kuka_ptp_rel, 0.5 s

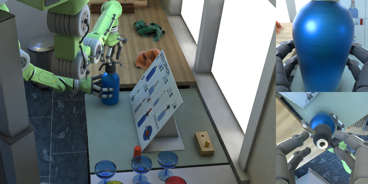R joints -22 -4 69 38 133 130 -33, 513 -28 986, 0 0 -100, -99 -12 0, 48, tips 18 -32 147, 18 32 146, -18 32 146, -18 -32 147. L joints -9 1 4 45 -70 57 114, 513 -28 827, 67 -73 -9, -74 -68 0, 84, tips 18 51 147, 18 -49 146, -18 -50 146, -18 51 146. Torso joints 821. Base. Camera -780 -1073 1997, 67 46 -58, 59 -80 5

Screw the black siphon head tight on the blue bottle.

R: PTP_REL {A1 0.06, A2 -0.58, A3 1.60, A4 -3.94, A5 2.80, A6 -4.43, A7 -28.57}
R: GRIP(48.1)
L: GRIP(68.7)
